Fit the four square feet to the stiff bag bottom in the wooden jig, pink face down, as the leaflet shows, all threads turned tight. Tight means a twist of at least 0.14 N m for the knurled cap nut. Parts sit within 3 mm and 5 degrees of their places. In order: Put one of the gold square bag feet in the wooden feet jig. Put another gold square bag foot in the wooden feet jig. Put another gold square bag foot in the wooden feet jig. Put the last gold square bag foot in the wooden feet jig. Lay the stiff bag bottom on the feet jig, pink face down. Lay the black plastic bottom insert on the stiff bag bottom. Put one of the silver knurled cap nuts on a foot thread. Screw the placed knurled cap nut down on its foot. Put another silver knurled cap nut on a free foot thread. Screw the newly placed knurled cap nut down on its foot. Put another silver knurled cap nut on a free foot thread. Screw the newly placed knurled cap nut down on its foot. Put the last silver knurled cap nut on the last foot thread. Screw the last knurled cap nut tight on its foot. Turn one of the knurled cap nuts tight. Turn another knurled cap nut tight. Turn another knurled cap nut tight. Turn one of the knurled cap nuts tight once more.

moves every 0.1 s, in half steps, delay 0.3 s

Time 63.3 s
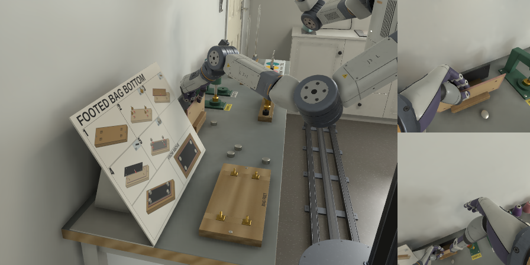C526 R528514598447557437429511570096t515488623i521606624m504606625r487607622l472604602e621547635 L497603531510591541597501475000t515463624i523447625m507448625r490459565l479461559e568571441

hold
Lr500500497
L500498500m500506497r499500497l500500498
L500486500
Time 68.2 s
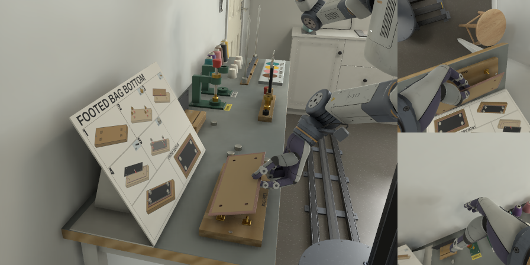C526 R528514598447557437429511570096t515488623i521606624m504606625r487607622l472604602e621547635 L534611422406527480471405508000t515462624i524448625m506449625r490457556l478458551e598537371

L497508500494502498500
L500506500
hold
L500500500
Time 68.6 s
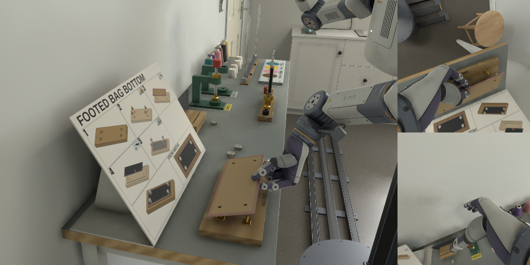C526 R528514598447557438429511570096t515488623i521606624m504606625r487607622l472604602e621547635 L534613422406527479470405511000t515462624i524448625m506449625r490457556l478458551e596538372

hold
hold
L500502500497498500500
hold
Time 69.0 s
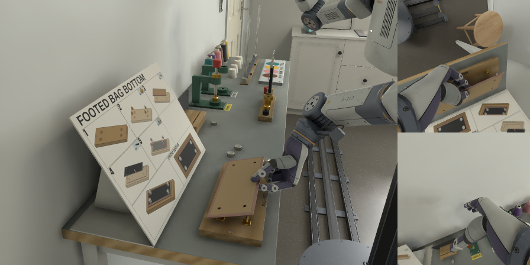C526 R528514598447557437429511570096t515488623i521606624m504606625r487607622l472604602e621547635 L534614422406527480470405512000t515462624i524448625m506449625r490457556l478458551e596539373

L500504500
L498506499
L500508500
L500506500
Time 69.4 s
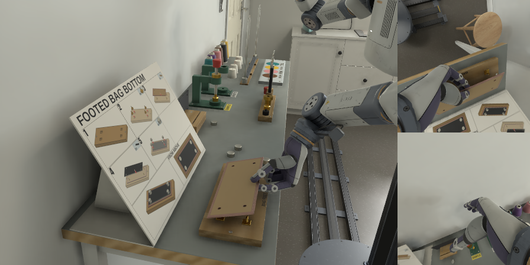C526 R528514598447557437429511570096t515488623i521606624m504606625r487607622l472604602e621547635 L534614422406527479470406513000t515462624i524448625m506449625r490457556l478458551e595539373

L502504501
L503502500
L503502500
Lt499491497
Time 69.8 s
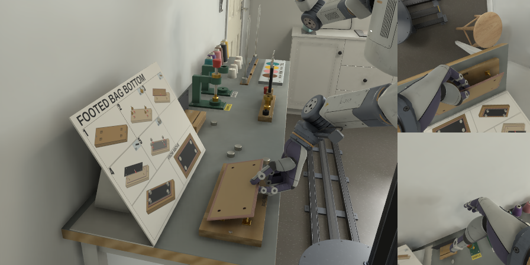C526 R527514598447557437429511570096t515488623i521606624m504606625r487607622l472604602e621547635 L534615422406527478470406513000t515462624i524448625m506449625r490457556l478458551e595540373

L502500501498500499500
L502498501500500497500
L500498500500500497500
hold
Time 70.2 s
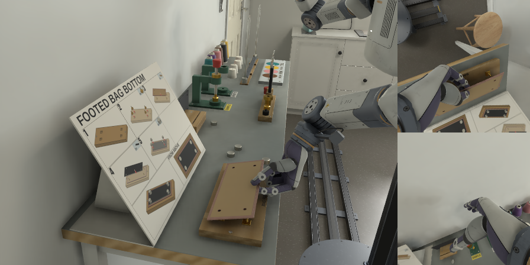C526 R528514598447557437429511570096t515488623i521606624m504606625r487607622l472604602e621547635 L534616422406527478470406513000t515462624i524448625m506449625r490457556l478458551e595540373

hold
hold
Lt500505500i500501500m500501500l501500500
Lt501506500i500501500m500501500
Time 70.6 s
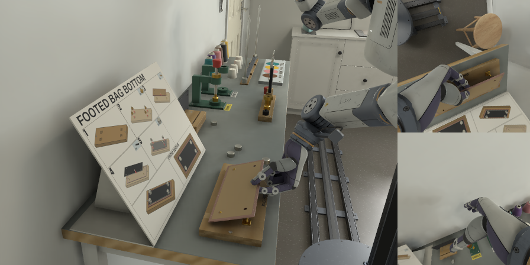C526 R527514598447557437429511570096t515488623i521606624m504606625r487607622l472604602e621547635 L534616422407528478468406514000t515462624i524448625m506449625r490457556l478458551e595540373

Lt501506501i500499500m500501500
Lt501508501i500499500m500499500
Lt499508501m500499500
Lt498506500
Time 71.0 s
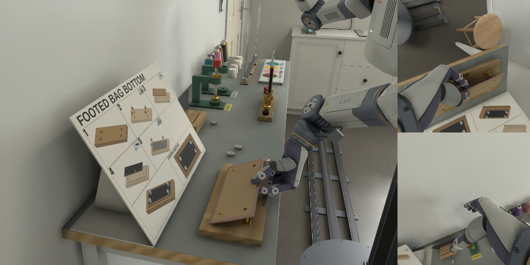C526 R527514598447557437429511570096t515488623i521606624m504606625r487607622l472604602e621547635 L534616422407528478468406514002t515466624i524448625m506449625r490457556l478458551e595540373

Lt498506500m500501500
Lt498506500
Lt498506500
Lt499505500
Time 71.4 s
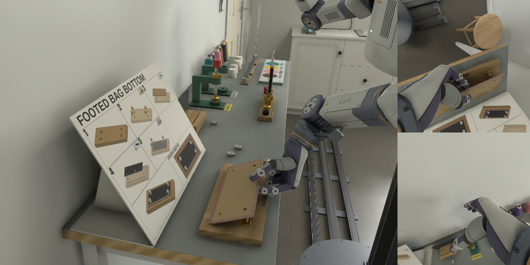C526 R528514598447557437429511570096t515488623i521606624m504606625r487607622l472604602e621547635 L534616422407528478468406514011t515474625i524448625m506448626r490457556l479458551e595540373

Lt499503499
hold
hold
L501500498509496479500
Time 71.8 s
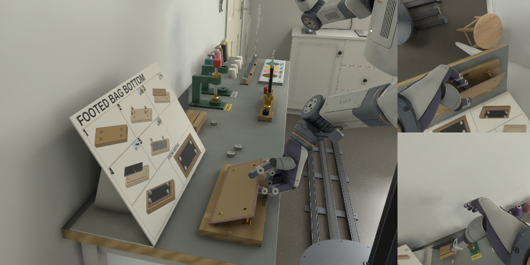C526 R528514598447557437429511570096t515488623i521606624m504606625r487607622l472604602e621547635 L534616422407528478468406514018t513481625i524448625m506449626r490457556l479458551e595540373

L501500498520492459500t500499500e497466495
L498498499524490450500
L500500497525488449500
L500502497525490449500
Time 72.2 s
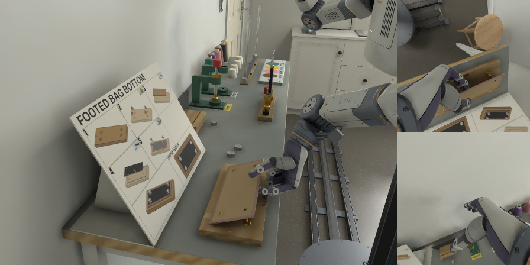C526 R528514598447557437429511570096t515488623i521606624m504606625r487607622l472604602e621547635 L535616422407530478467407513019t512482624i524448625m506449626r490457556l479458551e595539373

L500504497525490453500
L500506500521492461500
L501508498516494470500
L503508500508496483500
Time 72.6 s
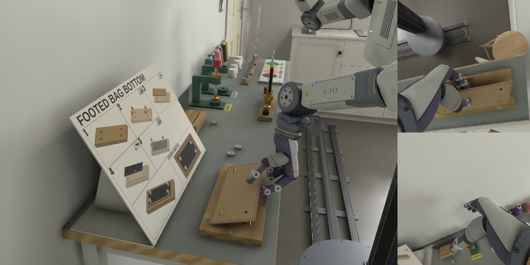C526 R527514598447557437429511570096t515488623i521606624m504606625r487607622l472604602e621547635 L535617421425563480436423494018t512481624i524448625m506449626r490457556l479458551e594532372

L506508499502498494500
L508506499
L511504496
L512502497
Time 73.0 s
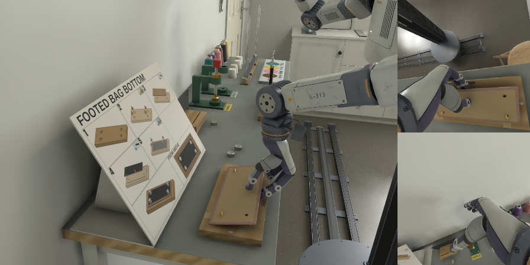C526 R527514598447557438429511570096t515488623i521606624m504606625r487607622l472604602e621547635 L536619421445583487420444481018t512481624i524448625m506449626r490457556l479458551e592532374

L512502497
L510500497
L508498496
L507498498
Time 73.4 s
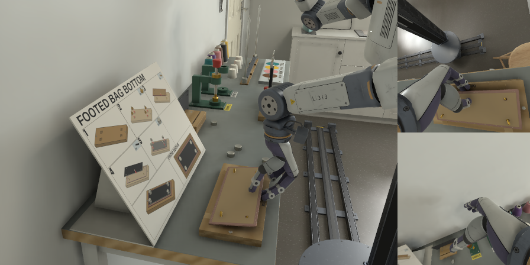C526 R528514598447557437429511570096t515488623i521606624m504606625r487607622l472604602e621547635 L538620421446583487419444481018t512481624i524448625m506449626r490457556l479458551e593532373

Lt500501500
hold
hold
hold
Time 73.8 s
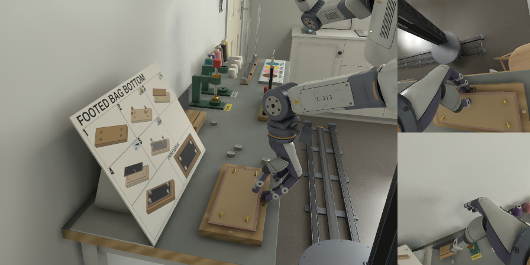C526 R528514598447557437429511570096t515488623i521606624m504606625r487607622l472604602e621547635 L540620420445583487419444481018t512481624i524448625m506449626r490457556l479458551e594532372

L503476505502494497500t503492501i500486501m500485500r500503510l501503508
L503452515507484495500
L499438540511468493500i500487500m500486500
L494438569513454490500t501497500r500500502l500500503
L484440600517440485500r500500501e448492533
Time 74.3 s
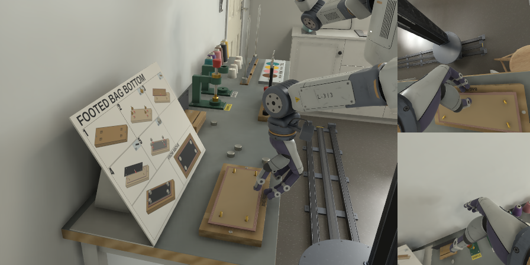C526 R527514598447557437429511570096t515488623i521606624m504606625r487607622l472604602e621547635 L541617421447584486419445478022t513479624i524441626m506442626r490459560l479460554e594531372

L479446619521432483500e435490546
L476452627522428485500
L476456624522428485500
L473460624524426483500
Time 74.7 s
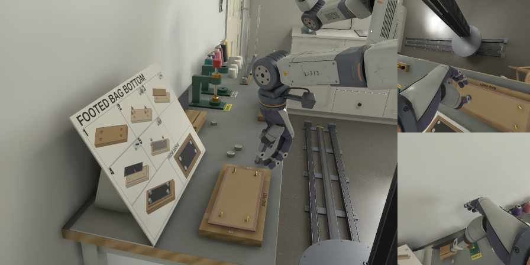C526 R528514598447557438429511570096t515488623i521606624m504606625r487607622l472604602e621547635 L540606434458588480427454450026t515474625i524433625m506433626r490460565l479461559e589529375

L471466620524424483500
L468472620524424483500e457506550
L465476618524424483500e461504549
L459482616524424483500e463502550
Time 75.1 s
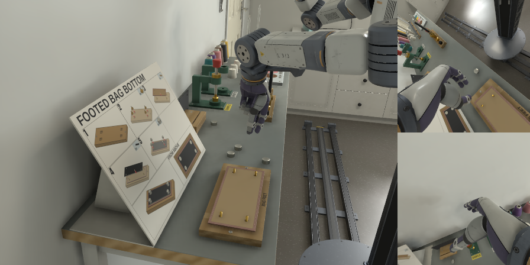C526 R528514598447557438429511570096t515488623i521606624m504606625r487607622l472604602e621547635 L534596463483596479464474410026t515474625i524432625m506433626r490460566l479461559e577529385

L454488609524426486500
L444496606524426486500
L436504603524424486500
L430510600522426485500
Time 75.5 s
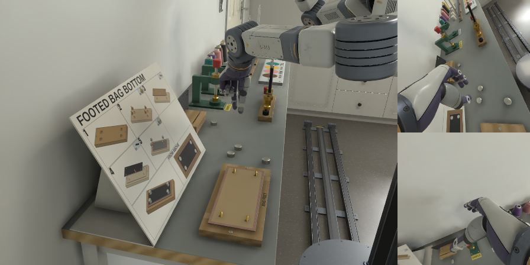C526 R528514598447557438429511570096t515488623i521606624m504606625r487607622l472604602e621547635 L529591485503599490509489401026t515474625i524432625m506433626r490460566l479461559e568530396

L427512595522428485500e470510573
L419512589521430486500e471516584
L412512581520436488500e476520588
L412514568516444490500
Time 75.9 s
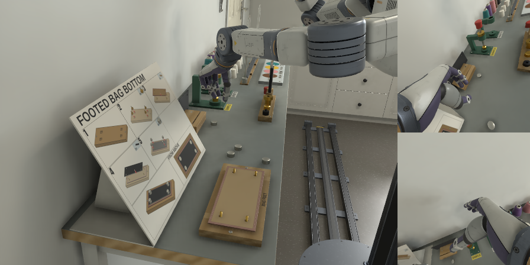C526 R527514598447557438429511570096t515488623i521606624m504606625r487607622l472604602e621547635 L515591510515598513563501422026t515474625i524432625m506433626r490460566l479461559e560533410

L417516556515450491500
L431518542511462496500
L447520532507472498500
L458524520504482498500
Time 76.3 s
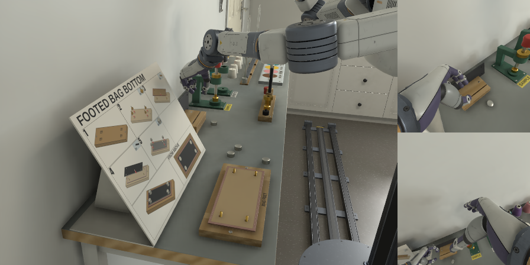C526 R528514598447557438429511570096t515488623i521606624m504606625r487607622l472604602e621547635 L497593527515593533590501456026t515474625i524432625m506433626r490460566l479461559e555537428

L467524512503490500500
L475520508500494500500
L482516506500496500500
L492510504
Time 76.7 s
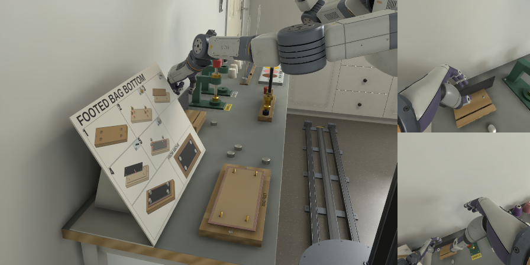C526 R528514598447557438429511570096t515488623i521606624m504606625r487607622l472604602e621547635 L486597534511591541596500473026t515474625i524432625m506433626r490460566l479461559e554541441

L496504499
hold
hold
hold
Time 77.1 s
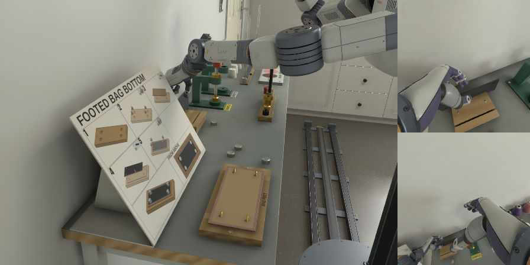C526 R527514598447557437429511570096t515488623i521606624m504606625r487607622l472604602e621547635 L483600535511591541597500475026t515474625i524432625m506433626r490460566l479461559e555543446

L497516500500498500500
L496532499500498503500
L497540500
L497534500
L498520499
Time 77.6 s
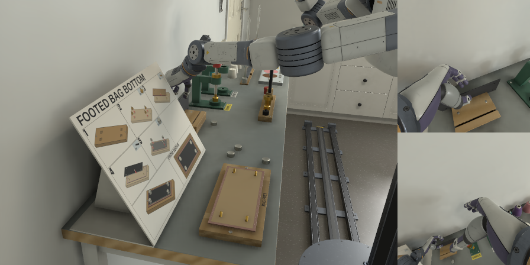C526 R528514598447557437429511570096t515488623i521606624m504606625r487607622l472604602e621547635 L483602535510591541597500476026t515474625i524432625m506433626r490460566l479461559e555543447

Le499496502
hold
hold
hold
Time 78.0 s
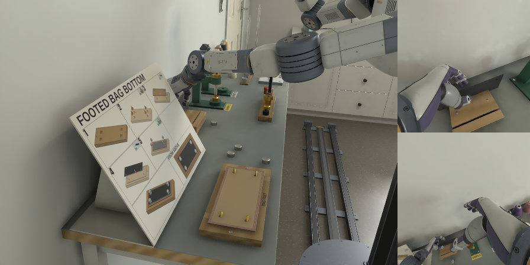C526 R527514598447557437429511570096t515488623i521606624m504606625r487607622l472604602e621547635 L482608535509591541597501476026t515474625i524432625m506433626r490460566l479461559e556547449

Lt500494500i500505500m500506500
hold
Lt500494500i500505500m500506500
Lt500495500i500506500m500506500
Lt500495500i500505500m500506500
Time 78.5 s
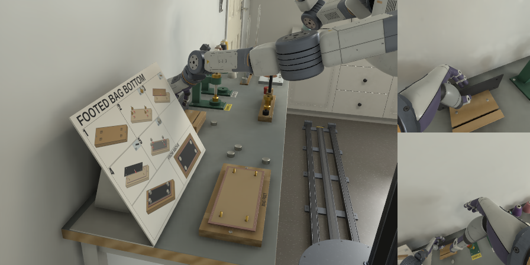C526 R527514598447557437429511570096t515488623i521606624m504606625r487607622l472604602e621547635 L482608535509591541597501476021t515471625i524435626m506435626r490460566l479461559e556546449

Lt500495500i500506500m500506500
Lt500495500i500506500m500506500
Lt500495500i500506500m500506500
Lt500494500i500506500
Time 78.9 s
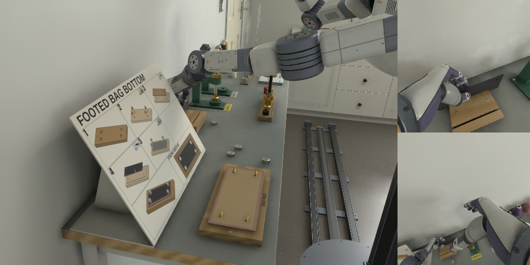C526 R528514598447557437429511570096t515488623i521606624m504606625r487607622l472604602e621547635 L482608535509591541597501476008t515465625i524441626m506443626r490460566l479461559e556546449

Lt500497498i500502499m500502498
Lt500492497i499503498m500504497r500500499l500500499
Lt501488495i498504497m499506496r500500497l500500497
Lt501487496
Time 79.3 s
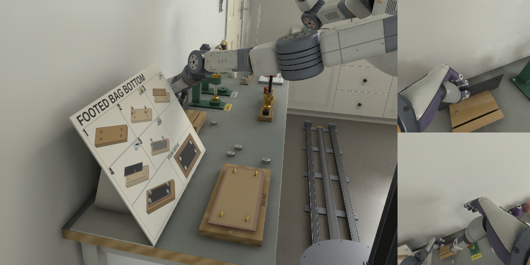C526 R528514598447557437429511570096t515488623i521606624m504606625r487607622l472604602e621547635 L482608535509591541597501476000t515462625i524446626m506447627r490460566l479461559e556546449

Lt501488496i499505498r500500497
L500490500r500500497l501499498
L500476500m500507497l501499498
L503460500r500500497l501499498
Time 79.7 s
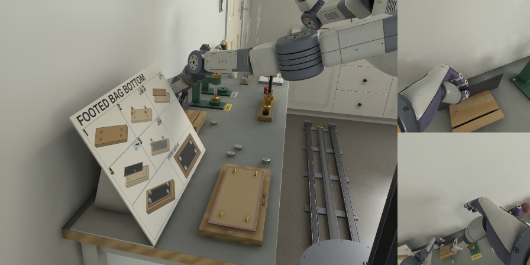C526 R527514598447557437429511570096t515488623i521606624m504606625r487607622l472604602e621547635 L482608535509591541597501476000t515461624i523447625m506447626r491460563l479461557e556546449

L507452498r499500497l500500498
L528454494498502499500
L558468488497504500500r500499497l500500498
L583480482496506502500e499482430
